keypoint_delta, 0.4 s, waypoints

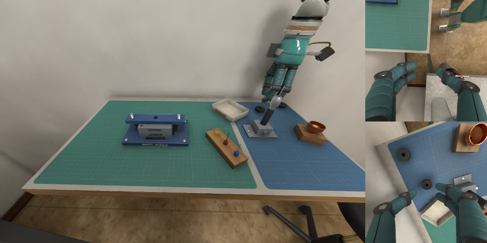R 261 178 339, -1 100 -1, -27 -1 -96, 38, tips 0 -28 146, 12 27 146, -12 26 147. L -308 110 103, 0 100 0, -3 0 -100, 38, tips 0 28 145, 12 -27 147, -12 -27 147. Base. Head 0 40. Camera 241, 0 64 76, 100 0 0

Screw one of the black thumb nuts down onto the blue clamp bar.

R500545500500501505498501496t500500500i500500500m500500500 L500500500500500496500500505t500500500i500500500m500500500 B500500500
